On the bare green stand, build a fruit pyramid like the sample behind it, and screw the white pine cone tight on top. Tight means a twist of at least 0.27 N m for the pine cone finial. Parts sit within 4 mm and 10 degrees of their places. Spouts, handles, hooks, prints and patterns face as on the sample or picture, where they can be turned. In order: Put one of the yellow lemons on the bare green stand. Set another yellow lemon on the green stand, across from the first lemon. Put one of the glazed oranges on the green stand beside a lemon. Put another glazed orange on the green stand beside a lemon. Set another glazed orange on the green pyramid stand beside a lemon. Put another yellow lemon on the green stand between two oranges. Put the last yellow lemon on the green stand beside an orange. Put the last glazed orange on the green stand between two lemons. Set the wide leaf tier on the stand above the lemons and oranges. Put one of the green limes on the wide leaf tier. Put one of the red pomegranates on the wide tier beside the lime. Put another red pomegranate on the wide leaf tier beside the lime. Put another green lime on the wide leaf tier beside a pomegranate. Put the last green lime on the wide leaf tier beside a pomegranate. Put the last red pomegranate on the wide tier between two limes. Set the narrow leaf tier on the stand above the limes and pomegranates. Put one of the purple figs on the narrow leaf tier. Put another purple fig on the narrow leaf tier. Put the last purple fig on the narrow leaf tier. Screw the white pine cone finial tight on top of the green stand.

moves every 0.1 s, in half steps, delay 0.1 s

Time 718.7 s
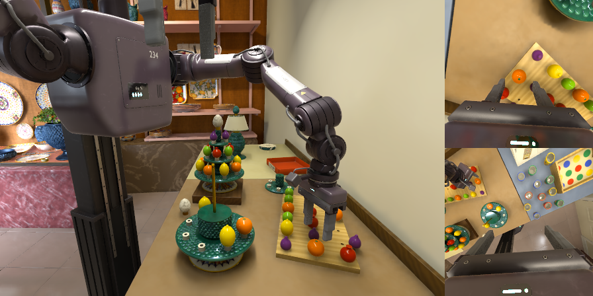C515 R488487329500600500460500409110e412418314 L557587373500600500470500596059e527480431

L498516504
L498534504
L499552503e489550486
L499560503e487556482
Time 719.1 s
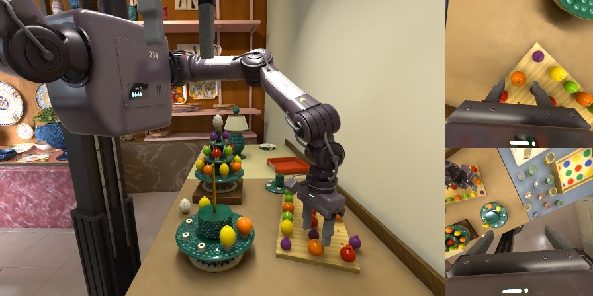C515 R488487329500600500460500409110e412418314 L557592373500600500470500596059e526483430

L497552502e485548483
L499534503
L498516504
hold
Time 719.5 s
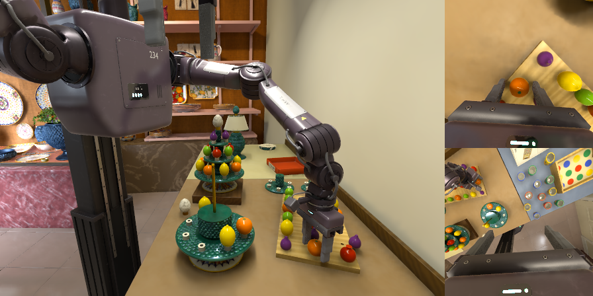C515 R488487328500600500460500409110e412418314 L557602373500600500470500596059e524492428

hold
L498498504499500498460
L499498503500500500460
L499498503500500500460
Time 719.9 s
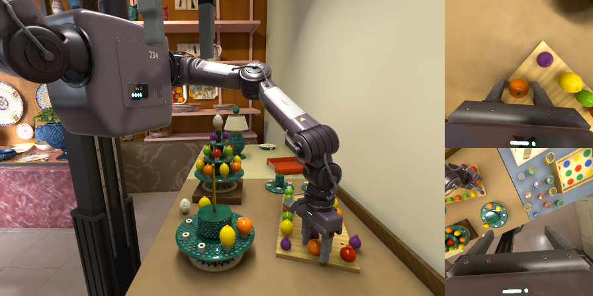C515 R488487328500600500460500409110e412418314 L557603373500600500470500596059e524492428

L497498502
hold
L498498504500500500460
L498498504500500500460
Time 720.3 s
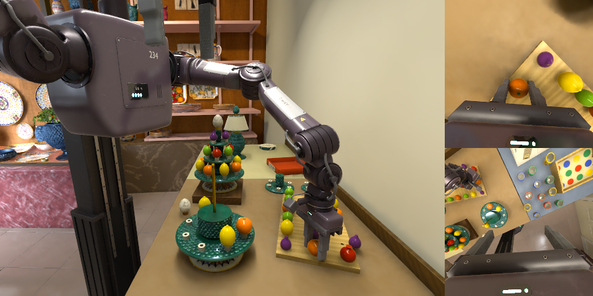C515 R488487328500600500460500409110e412418314 L557603373500600500471500596040e524492428

hold
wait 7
L499498506
hold
hold
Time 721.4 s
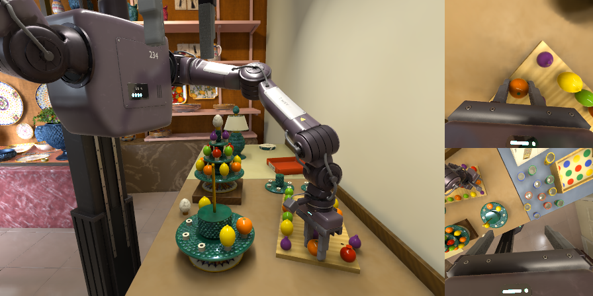C515 R488487328500600500460500409110e412418314 L557603373500600500471500596039e524492428

hold
L498472504
L496444500500498500500
L481422488498496501500
